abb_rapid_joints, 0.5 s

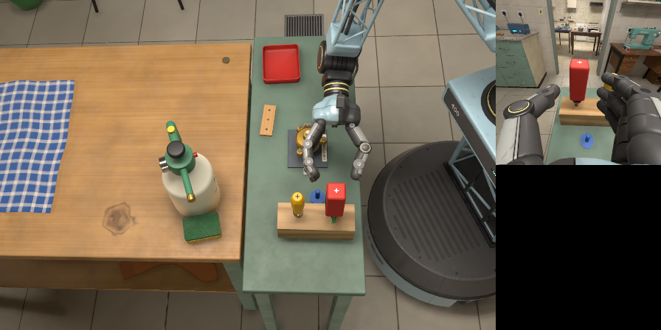R joints 36 33 2 137 75 78 -79, 519 5 194, 36 90 -24, 93 -38 0, 69, tips 0 -47 178, 30 50 181, 0 46 181, -30 50 181. Torso joints 469. Camera 786 477 1315, -6 -44 -89, -95 31 -9
MoveAbsJ [35.7,32.7,1.5,136.7,75.1,77.8,-79.2], vmax, fine, tool0;
g_MoveTo 69.1;
Set_thumb [0.0,-46.5,178.4];
Set_index [30.3,49.8,180.7];
Set_middle [0.0,45.8,180.7];
Set_ring [-30.3,50.0,180.8];
Set_torso [468.9];

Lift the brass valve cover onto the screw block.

g_MoveTo 152.3;
Set_thumb [0.0,-94.1,176.0];
Set_index [30.3,124.5,156.8];
Set_middle [0.0,90.9,178.6];
Set_ring [-30.3,124.6,156.6];
